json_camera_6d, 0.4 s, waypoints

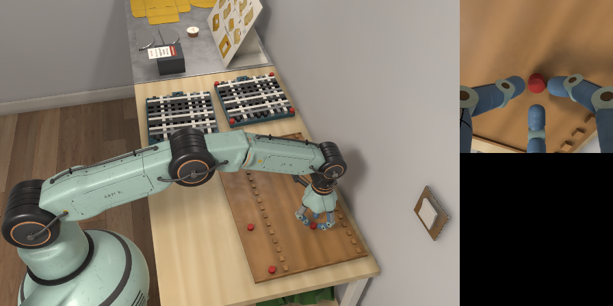R 245 195 1244, 0 70 72, 98 -16 14, 26, tips 0 -21 147, 18 11 146, -18 11 147. Base. Camera 1073, 0 -69 -72
{"arm": {"position": [0.245, 0.195, 1.244], "rotation": [-0.212, -0.701, 0.680, 0.977, -0.156, 0.144], "gripper": 0.026, "thumb": [0.000, -0.021, 0.147], "index": [0.018, 0.011, 0.146], "middle": [-0.018, 0.011, 0.147]}, "base": [0.000, 0.000, 0.000]}

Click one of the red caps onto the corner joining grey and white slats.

{"arm": {"position": [0.246, 0.207, 1.257], "rotation": [-0.213, -0.701, 0.680, 0.977, -0.156, 0.144], "gripper": 0.025, "thumb": [0.000, -0.020, 0.147], "index": [0.018, 0.011, 0.146], "middle": [-0.019, 0.011, 0.147]}, "base": [0.000, 0.000, 0.000]}
